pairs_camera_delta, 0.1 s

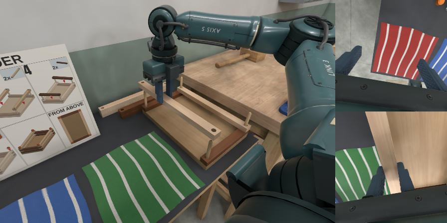R -10 -46 511, 0 79 61, 77 -39 51, 25. L -618 206 83, 0 79 61, 78 -39 50, 110. Base. Head -39 38. Camera 424, 0 -79 -61

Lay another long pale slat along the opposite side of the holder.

R: position x=+2 y=+7 z=+8 rotation rx=+0.0 ry=+0.6 rz=+0.3 grip=-8 | L: position x=+0 y=+1 z=+0
